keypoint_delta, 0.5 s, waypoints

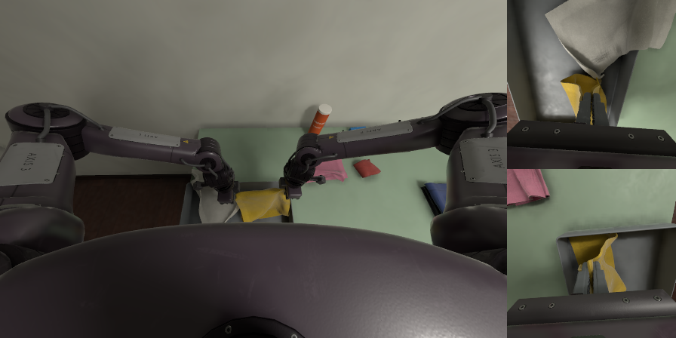R 136 657 242, -3 100 3, 1 3 -100, 5. L -85 654 224, 10 99 3, -2 -3 100, 3. Base. Head 0 62. Camera 851, 0 88 47, 100 0 0

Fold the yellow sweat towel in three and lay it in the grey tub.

R497523544504501480504498489 L502523543497501481497499490 B500500500
